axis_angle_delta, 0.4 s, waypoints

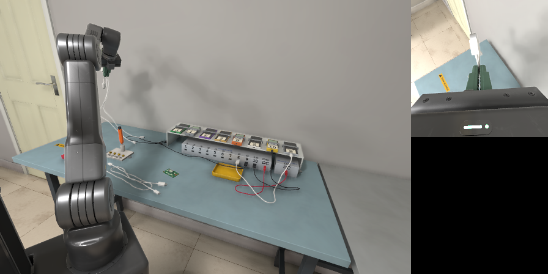R 291 694 366, -7 64 -77, 99 11 0, 3. Base. Camera 44 -508 505, 57 72 -40, 80 -60 5

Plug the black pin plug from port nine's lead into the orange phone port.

position: 0.0 0.0 0.0; rotation: 0.30 0.94 -0.16 0.1; gripper: 0.0
base: 0.0 0.0 0.0
